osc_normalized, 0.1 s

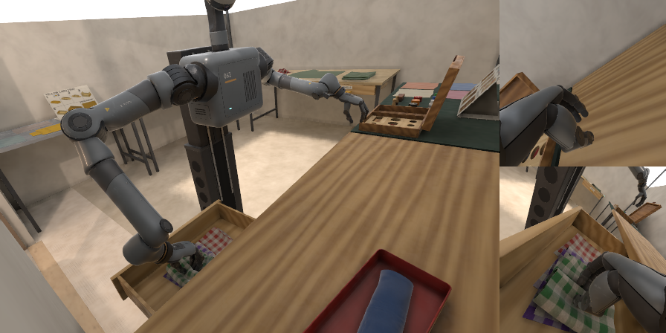R 178 -437 718, 1 2 -100, 9 100 3, 17, tips 17 30 123, 25 65 124, 6 64 125, -14 62 121. L 410 472 963, 21 3 -98, -96 -19 -21, 28, tips 17 -25 124, 26 -69 125, 6 -69 125, -15 -69 121. Base. Camera 749 -716 1379, -58 66 -47, 78 61 -11

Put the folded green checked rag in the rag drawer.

[-0.002, -0.009, 0.000, 0.009, -0.002, 0.000, 0.85, 0.000, 0.000, 0.000, 0.000, 0.000, 0.000, 0.000, 0.000, 0.000, 0.000, 0.000, 0.000, 0.000, 0.000, 0.000, 0.000, 0.000, 0.000, 0.42, 0.000, 0.000, 0.000, 0.000, 0.000, 0.000, 0.000, 0.000, 0.000, 0.000, 0.000, 0.000, 0.000, 0.000, 0.000]
